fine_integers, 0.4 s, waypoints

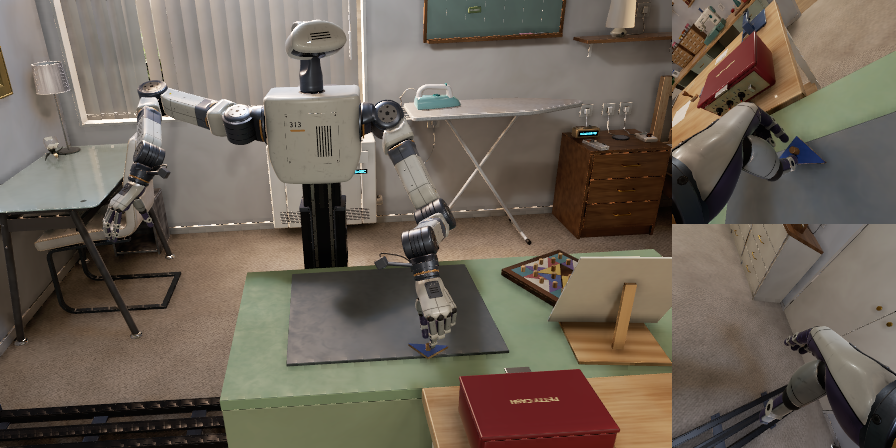R 320 -519 1021, 0 0 -100, 77 -64 0, 96, tips 15 -12 123, 21 106 124, 4 106 125, -13 107 122, -28 104 102. L 678 297 897, 0 0 -100, -96 -29 0, 13, tips 15 -27 125, 15 -66 126, 7 -44 74, -10 -40 66, -21 -39 59. Base. Camera 1745 164 1684, -91 -6 -42, -5 100 -4
32011,-51943,102111,-28442,-13341,-43,9600,1495,-1205,12306,2110,10566,12424,396,10633,12532,-1254,10669,12162,-2813,10437,10222,67815,29718,89750,-25192,18745,11,1252,1538,-2721,12462,1528,-6550,12595,666,-4396,7408,-988,-4011,6589,-2096,-3935,5942,0,0,0

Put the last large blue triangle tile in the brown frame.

32039,-51953,102107,-28441,-13342,-40,9600,1492,-1200,12307,2112,10562,12425,393,10631,12533,-1256,10666,12164,-2814,10435,10224,67868,29714,88333,-25153,18723,-83,49,1546,-3545,12467,1649,-5627,12607,663,-4390,7411,-991,-4011,6595,-2142,-3943,5887,4,-18,3
